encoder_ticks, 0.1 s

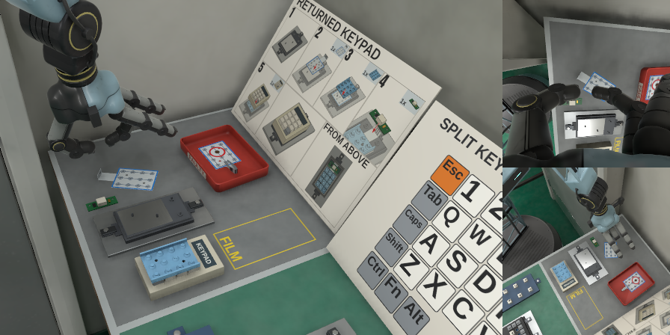R joints -6 30 6 121 8 17 31, 655 141 79, 21 13 -97, 87 -47 12, 18, tips 0 -22 158, 30 125 157, 0 19 160, -30 125 157. Torso joints 474. Camera 178 -491 661, 65 42 -64, 57 -82 5
1976,2384,2112,3425,2136,2237,2406,18,0,-22,158,30,125,157,0,19,160,-30,125,157,474

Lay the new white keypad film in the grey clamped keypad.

1958,2400,2108,3426,2138,2215,2417,18,0,-22,158,30,125,156,0,19,160,-30,124,157,474
